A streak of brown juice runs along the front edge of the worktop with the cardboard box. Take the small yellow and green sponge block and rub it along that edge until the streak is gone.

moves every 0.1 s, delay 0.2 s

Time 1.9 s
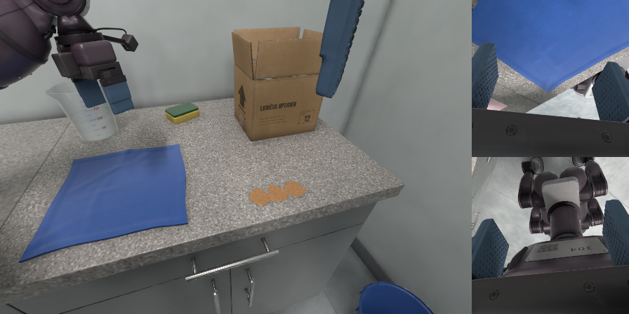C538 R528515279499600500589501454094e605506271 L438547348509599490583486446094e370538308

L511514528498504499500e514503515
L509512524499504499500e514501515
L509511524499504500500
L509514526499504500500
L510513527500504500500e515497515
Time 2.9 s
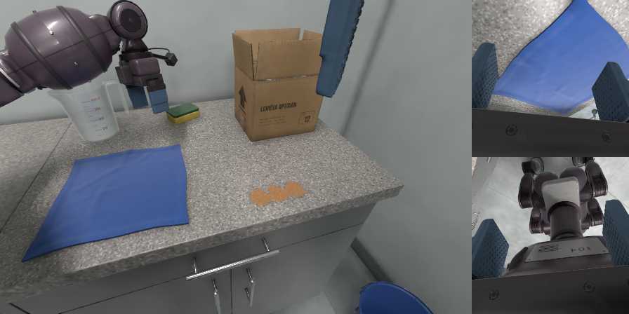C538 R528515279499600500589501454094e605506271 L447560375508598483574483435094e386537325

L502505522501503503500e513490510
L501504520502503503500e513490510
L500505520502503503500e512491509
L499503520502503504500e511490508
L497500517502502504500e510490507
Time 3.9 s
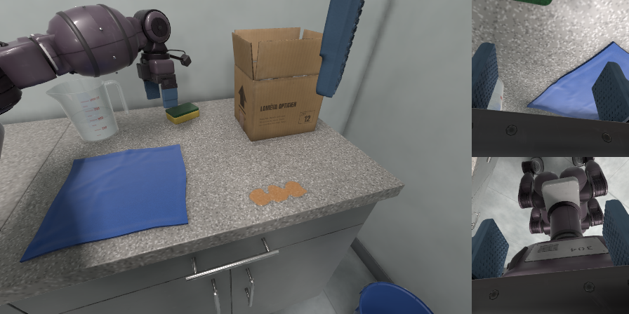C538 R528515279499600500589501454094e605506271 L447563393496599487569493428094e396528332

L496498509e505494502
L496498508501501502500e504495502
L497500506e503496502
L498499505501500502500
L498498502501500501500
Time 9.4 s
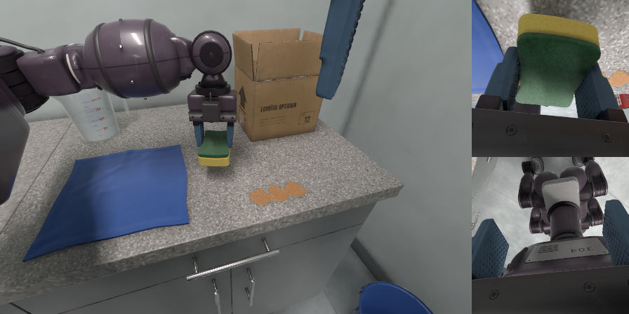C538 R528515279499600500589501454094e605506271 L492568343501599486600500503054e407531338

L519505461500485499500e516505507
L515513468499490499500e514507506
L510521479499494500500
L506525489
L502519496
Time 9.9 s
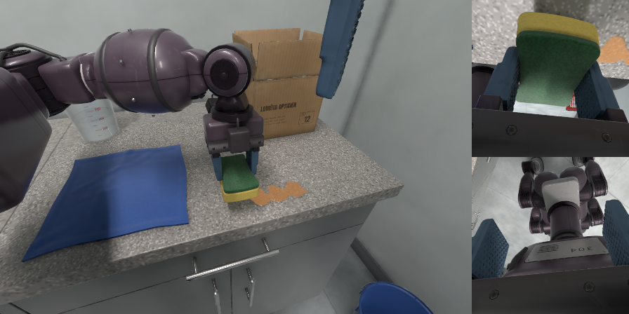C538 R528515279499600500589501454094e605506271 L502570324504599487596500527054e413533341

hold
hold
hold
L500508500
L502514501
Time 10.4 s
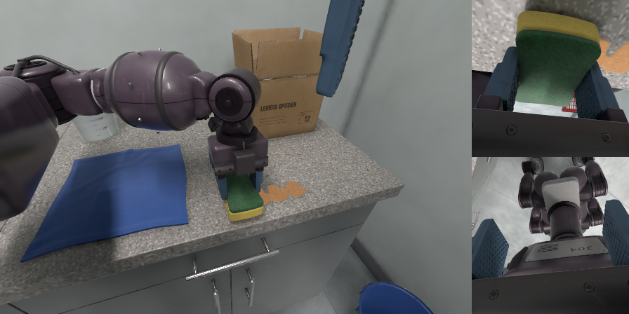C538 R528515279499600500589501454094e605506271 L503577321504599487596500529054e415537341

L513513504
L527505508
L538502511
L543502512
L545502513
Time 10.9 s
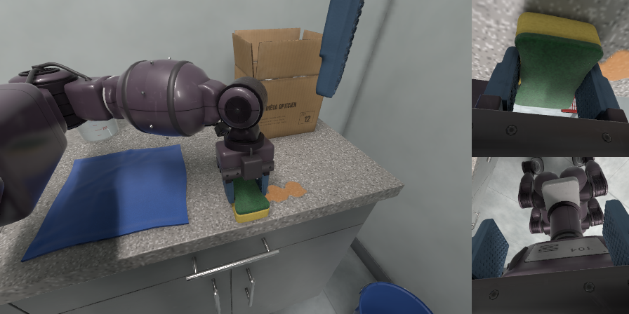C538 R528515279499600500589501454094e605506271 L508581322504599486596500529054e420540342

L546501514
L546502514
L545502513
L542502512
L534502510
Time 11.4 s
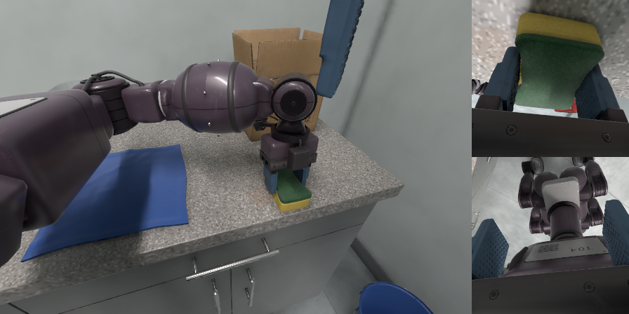C538 R528515279499600500589501454094e605506271 L529581329504599486596500529054e441545346

L507502502e505498499
L477502493e476497501
L454502486e455497500
R499500500 L445503483e446497498
L441503484
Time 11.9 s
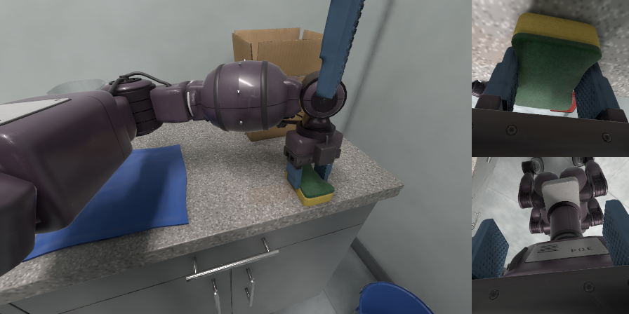C538 R528515279499600500589501454094e605506271 L538581331504599487596500529054e449545346

L440502484
L444502486
L456501489
R501500500 L487502497
L520502506
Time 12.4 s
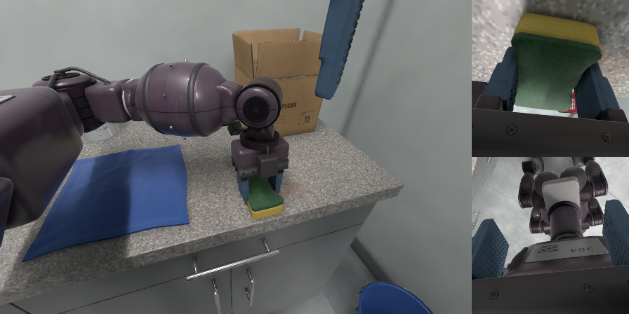C538 R528515279499600500589501454094e605506271 L509581323505599487596499530054e418540342

L545502512
L555501516
L558501517
L558502517
R500500500 L554502515e551502502
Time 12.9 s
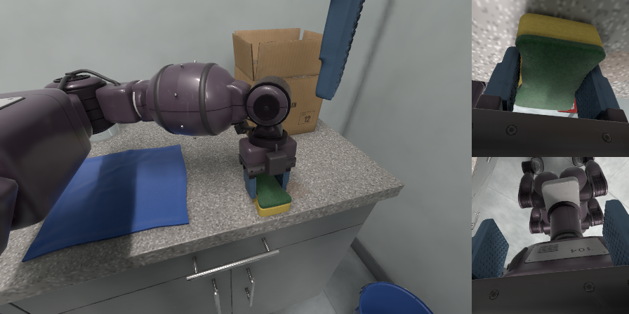C538 R528515279499600500589501454094e605506271 L520581326504599486596500529054e431544345

L543501512e541499500
L513501503e511499500
L481502494e480500500
L456502487e456499500
L446503484e447497498
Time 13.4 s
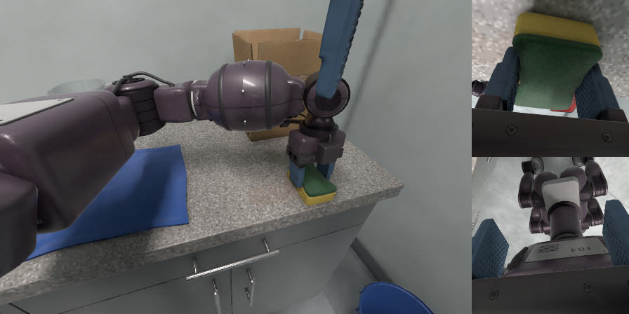C538 R528515279499600500589501454094e605506271 L541581332504599486596501529054e452545346

L442503483
L441503483
L445503484
R500500500 L456502487
L488503497
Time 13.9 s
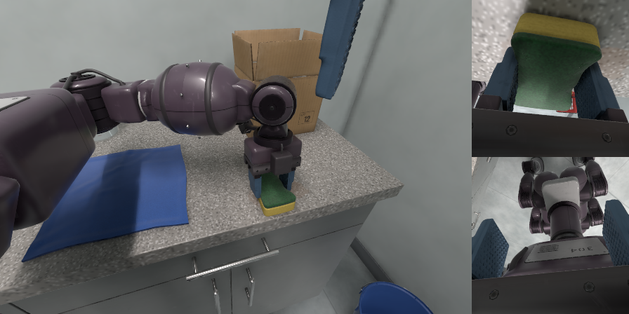C538 R528515279499600500589501454094e605506271 L517581325505599487596499529054e428543344

L520503506
L545503514
L555502517
L558501518
L558501516
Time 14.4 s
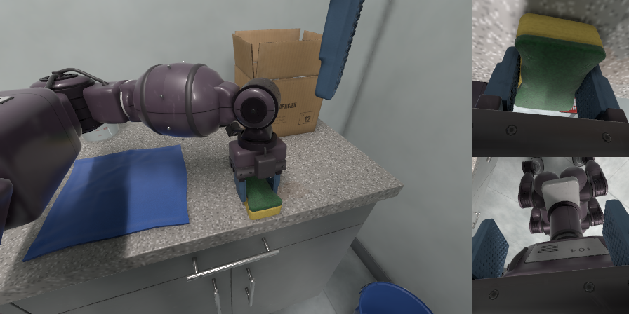C538 R528515279499600500589501454094e605506271 L517582325504599486596500529054e432544345

L553503515e551502501
L546504513e543500499
L529503509
hold
hold
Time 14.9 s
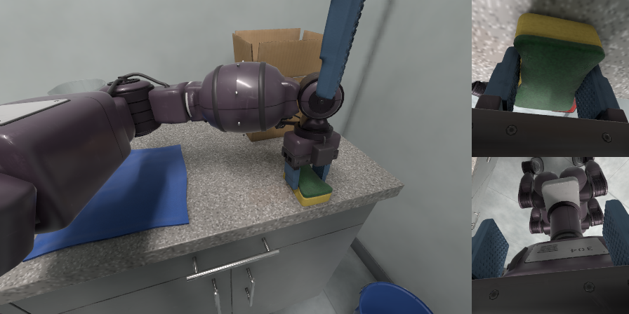C538 R528515279499600500589501454094e605506271 L543582333504599486596501529054e455545346

hold
hold
L485502496
L467502491
L450503486
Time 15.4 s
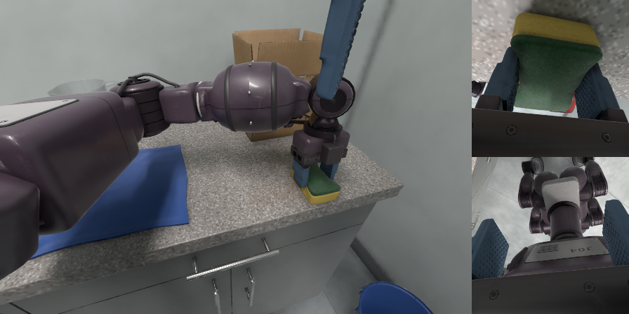C538 R528515279499600500589501454094e605506271 L544582333504599486596500529054e453545346

L444503484
L441503483
L440504483
L444504484
L455503487e456487490
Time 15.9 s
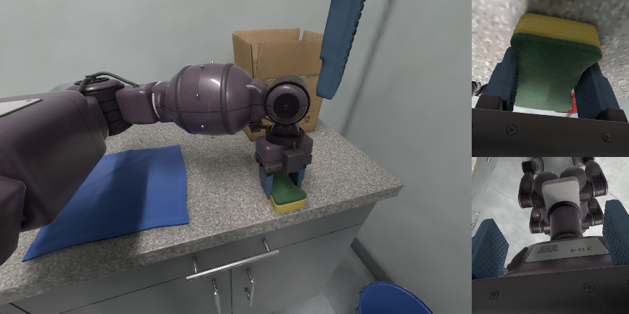C538 R528515279499600500589501454094e605506271 L522582327505599487596499529054e433544345

L487502496
L520502506
L546502514
L557502517
L560501517
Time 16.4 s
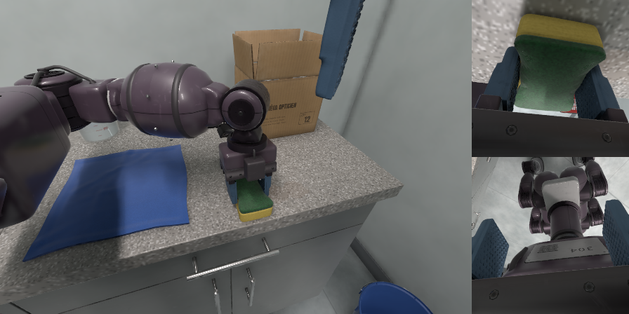C538 R528515279499600500589501454094e605506272 L512582324505599487596500529054e426543344

L559501515
L554502514
L544503511
L512503504
L478503495e477498501
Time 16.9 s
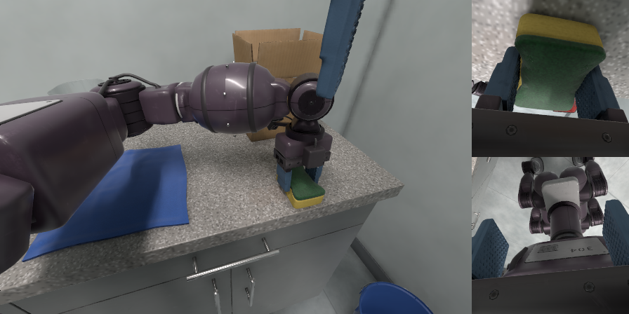C538 R528515279499600500589501454094e605506271 L539582331504599486596501529054e452546346

L453502488e454496501
L444502483e446495499
L441503482e442495495
L440504483e441492492
L444503485
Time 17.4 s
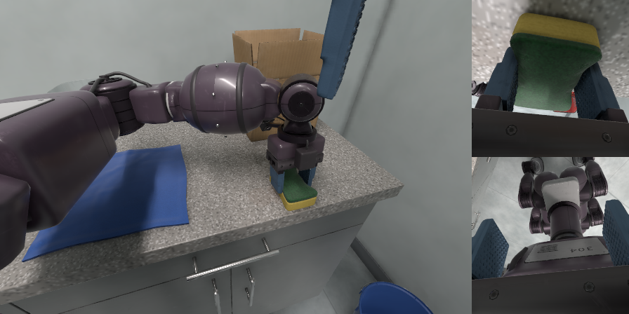C538 R528515279499600500589501454094e605506271 L528581328505599487596499529054e439545346

L453501487
L471494493
L485484500
L491475512
L489471523
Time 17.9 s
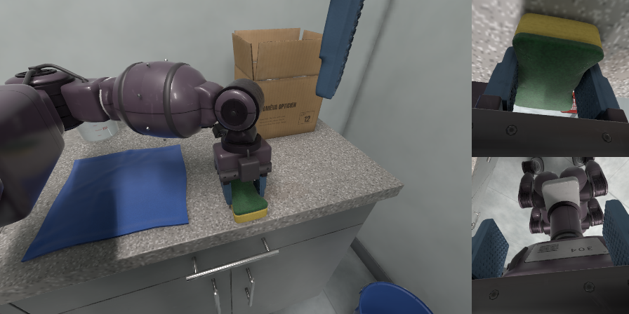C538 R528515279499600500589501454094e605506271 L504581321505599487596499530054e416540341

L485477532
L483485534
L488493524
hold
hold
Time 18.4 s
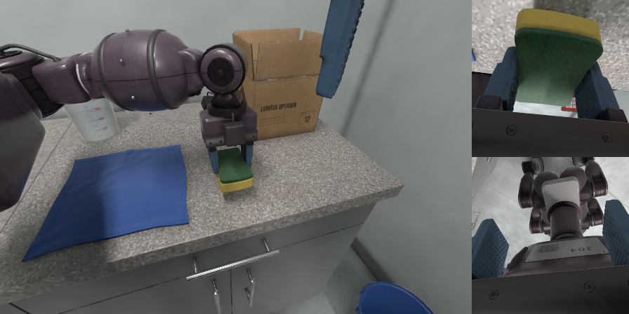C538 R528515279499600500589501454094e605506271 L497569334504599486596500529054e408531338

hold
hold
hold
L494500511501505500500
L487500524502511501500
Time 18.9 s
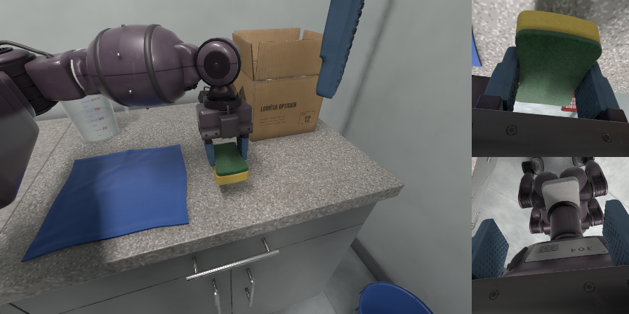C538 R528515279499600500589501454094e605506271 L497569335504599486596500529054e408531338

L480500534502515502500
L479501537503518502500
L478501540503519502500
L477500542503520502500
L477500543503519502500e493493496
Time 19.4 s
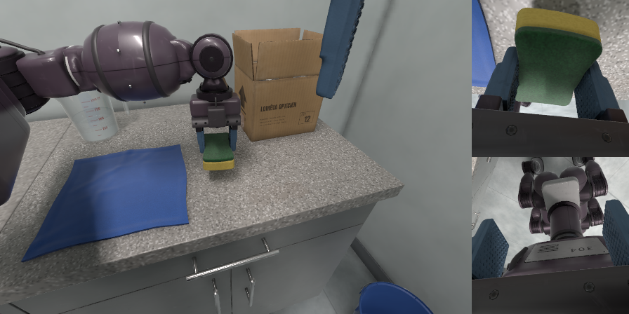C538 R528515279499600500589501454094e605506271 L490569346500599489599501511054e404530337

L477500543504520502500
L477499544504520502500
L477499544503520502500
L477499544503519502500
L478499544504519501500
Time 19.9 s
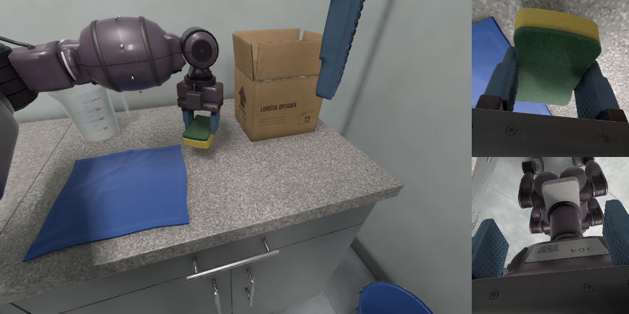C538 R528515279499600500589501454094e605506271 L477569370494600496596505474054e402528335

L478498543504519501500
L478499543504520502500
L479500541504520502500
L481501537504519502500
L485503529503516502500
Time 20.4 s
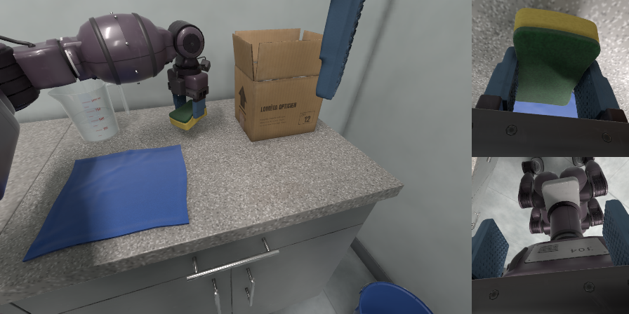C538 R528515279499600500589501454094e605506271 L465568391491600504582509444054e403528336

L489507521503513501500
L492517516502508501500
L493525513e502506502
L496528509
L498524505
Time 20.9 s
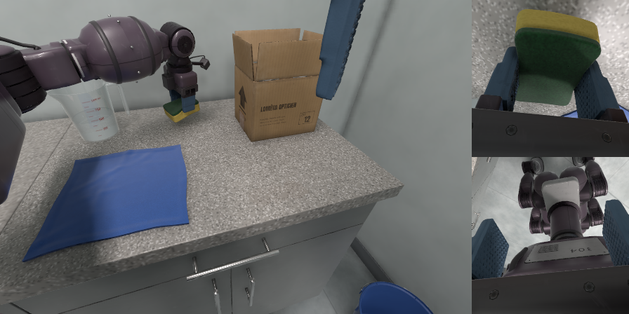C538 R528515279499600500589501454094e605506271 L458573404491599510567513427054e404531337

L500514501
L500505500
hold
hold
hold
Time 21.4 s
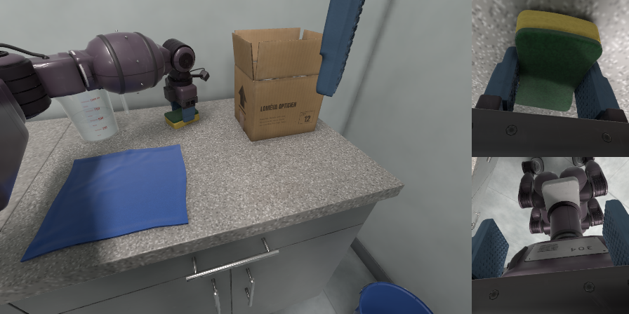C538 R528514279499600500589501454094e605506271 L457580405490599510568514428054e405532337

L500501499500500499540
hold
L500501500
hold
hold
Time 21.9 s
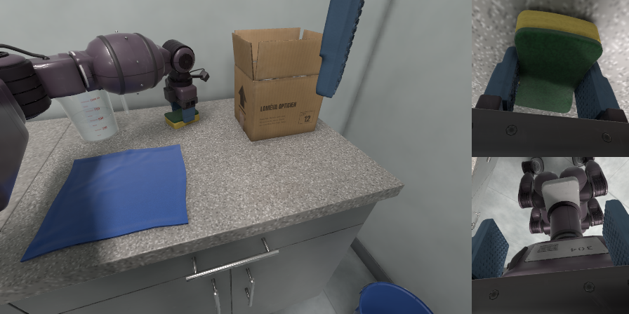C538 R528515279499600500589501454094e605506271 L457580405491599510568513428065e404532337

hold
L500498500
L501488499
L502474497
L502461491
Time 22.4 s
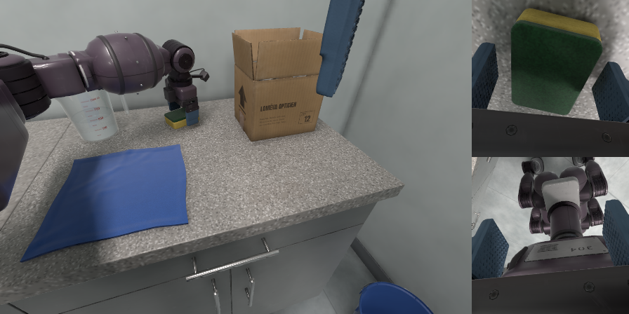C538 R528515279499600500589501454094e605506271 L457580405491599510568513428094e404532337

L501456484
L499457476
L497461472
L495470473
L496477478
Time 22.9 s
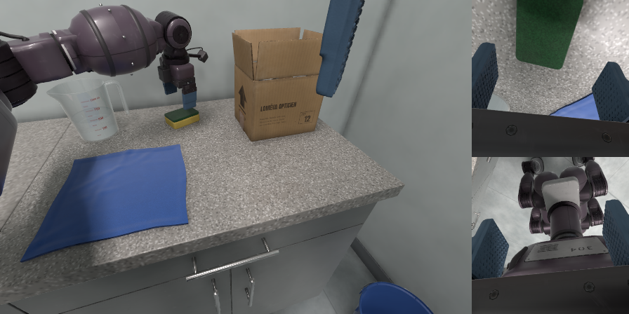C538 R528515279499600500589501454094e605506271 L458563399491599510568513428094e401525335

L498488487
L499495495
hold
hold
hold
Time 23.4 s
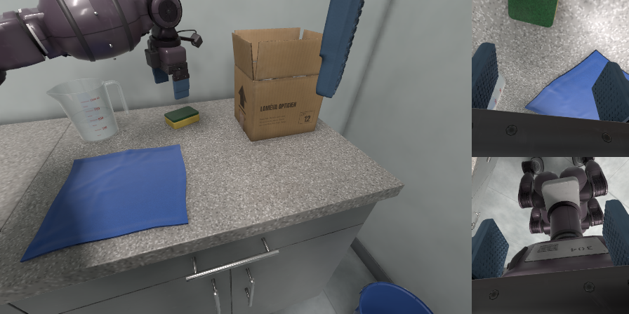C538 R528515279499600500589501454094e605506271 L456553390491599510568513428094e396520331

hold
hold
hold
hold
hold
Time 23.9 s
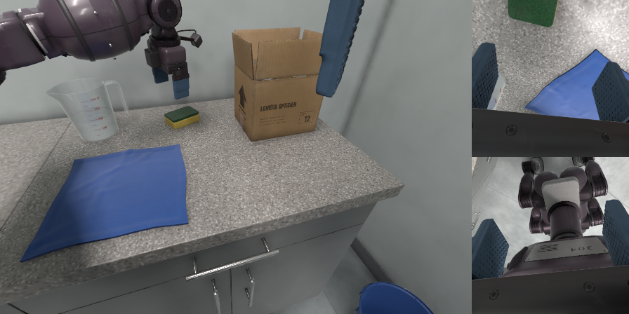C538 R528515279499600500589501454094e605506271 L456553390491599510568513428094e396520331

hold
hold
hold
hold
hold
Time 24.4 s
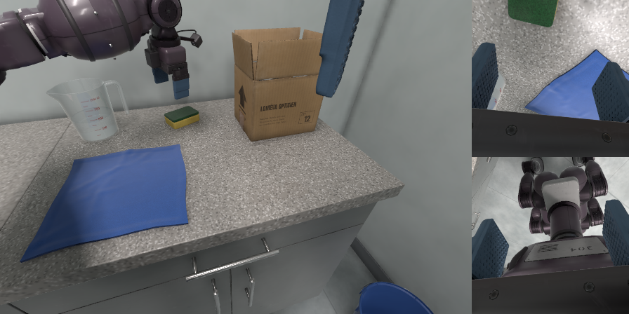C538 R528515279499600500589501454094e605506271 L456553390491599510568513428094e396520331

hold
hold
hold
hold
hold
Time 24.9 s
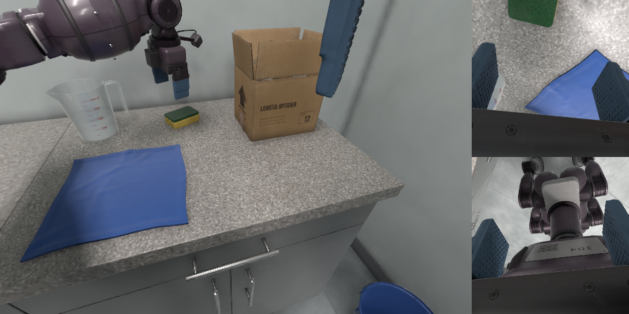C538 R528515279499600500589501454094e605506271 L456553390491599510568513428094e396520331

done
